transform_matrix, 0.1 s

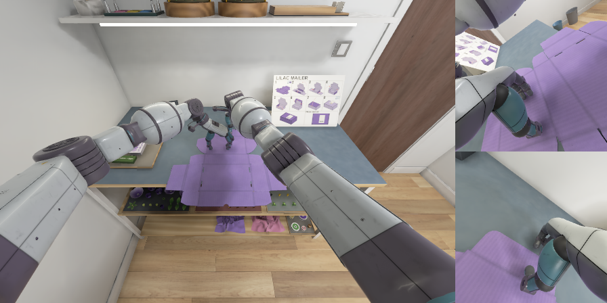R 1001 -13 826, -16 -1 -99, 99 1 -17, 29, tips 25 24 133, 25 93 135, 8 55 93. L 839 46 843, 0 0 -100, -9 100 0, 71, tips 21 -12 153, 30 -103 155, 6 -104 154. Base. Head 0 45. Camera 197 0 1447, 71 0 -71, 0 -100 0
right matrix: -0.008 0.986 -0.165 1.001 1.000 0.007 -0.010 -0.013 -0.008 -0.165 -0.986 0.826; gripper: 0.029; thumb: 0.025 0.024 0.133; index: 0.025 0.093 0.135; middle: 0.008 0.055 0.093
left matrix: -0.996 -0.088 0.005 0.839 -0.088 0.996 0.001 0.046 -0.005 0.001 -1.000 0.843; gripper: 0.071; thumb: 0.021 -0.012 0.153; index: 0.030 -0.103 0.155; middle: 0.006 -0.104 0.154
base: 0.000 0.000 0.000
head: 0.002 0.784

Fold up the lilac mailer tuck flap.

right matrix: -0.008 0.986 -0.164 1.001 1.000 0.006 -0.008 -0.011 -0.007 -0.164 -0.986 0.822; gripper: 0.030; thumb: 0.025 0.023 0.134; middle: 0.009 0.055 0.093
left matrix: -0.996 -0.087 0.005 0.839 -0.087 0.996 0.002 0.047 -0.005 0.001 -1.000 0.840; thumb: 0.021 -0.013 0.153; index: 0.030 -0.104 0.155; middle: 0.006 -0.104 0.155
head: 0.000 0.784
